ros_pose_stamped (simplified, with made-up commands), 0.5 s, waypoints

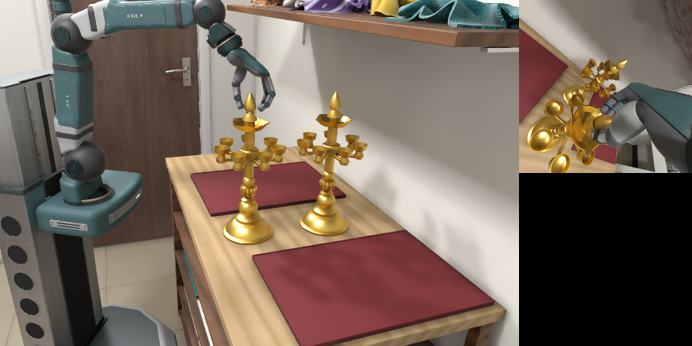R 526 27 363, -3 -16 -99, 96 26 -7, 35, tips 15 23 124, 21 73 125, 4 73 125. Base. Camera 743 -1002 619, -17 91 -39, 98 19 3
pose: {position: {x: 0.5258, y: 0.0269, z: 0.3630}, orientation: {x: 0.604, y: 0.793, z: -0.074, w: 0.039}}
gripper: {position: 0.0346}
thumb: {thumb_x: 0.0153, thumb_y: 0.0235, thumb_z: 0.1237}
index: {index_x: 0.0210, index_y: 0.0726, index_z: 0.1245}
middle: {middle_x: 0.0038, middle_y: 0.0735, middle_z: 0.1248}
base: {forward: 0.0000, left: 0.0000, turn_left: 0.000}

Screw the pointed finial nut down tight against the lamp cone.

pose: {position: {x: 0.5228, y: 0.0286, z: 0.3640}, orientation: {x: 0.147, y: 0.940, z: -0.274, w: 0.138}}
gripper: {position: 0.0388}
thumb: {thumb_x: 0.0153, thumb_y: 0.0199, thumb_z: 0.1243}
index: {index_x: 0.0210, index_y: 0.0737, index_z: 0.1250}
middle: {middle_x: 0.0038, middle_y: 0.0732, middle_z: 0.1248}
